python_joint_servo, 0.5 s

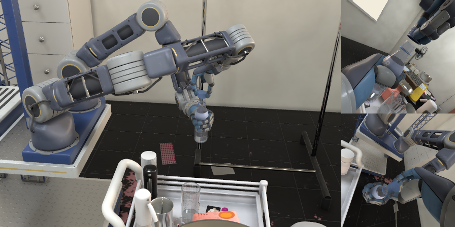R joints 30 63 82 64 -27 108 -106, 685 -70 387, 0 0 -100, -84 54 0, 23, tips 13 20 104, 20 56 105, 5 56 105, -8 36 47. L joints 3 49 9 114 -67 -78 101, 677 -109 295, -26 -97 -1, -96 26 -3, 0, tips 15 -33 99, 17 -43 100, 4 -35 101, -9 -42 99. Torso joints 288. Camera 714 -1183 913, -10 87 -48, 99 12 0
right.servo_j([0.523, 1.093, 1.438, 1.118, -0.467, 1.892, -1.849])
right.gripper.move(0.023)
right.move_thumb(0.013, 0.020, 0.104)
right.move_index(0.020, 0.056, 0.105)
right.move_middle(0.005, 0.056, 0.105)
right.move_ring(-0.008, 0.036, 0.047)
left.servo_j([0.050, 0.863, 0.164, 1.994, -1.172, -1.354, 1.756])
left.gripper.move(0.000)
left.move_thumb(0.015, -0.033, 0.099)
left.move_index(0.017, -0.043, 0.100)
left.move_middle(0.004, -0.035, 0.101)
left.move_ring(-0.009, -0.042, 0.099)
torso.move(0.288)

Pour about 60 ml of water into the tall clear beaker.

right.servo_j([0.529, 1.101, 1.433, 1.135, -0.472, 1.876, -1.852])
right.gripper.move(0.008)
right.move_thumb(0.014, 0.039, 0.098)
right.move_index(0.018, 0.045, 0.101)
right.move_middle(0.005, 0.047, 0.101)
right.move_ring(-0.008, 0.037, 0.047)
left.move_thumb(0.021, -0.071, 0.073)
left.move_index(0.017, -0.027, 0.092)
left.move_middle(0.005, -0.025, 0.096)
left.move_ring(-0.009, -0.041, 0.099)
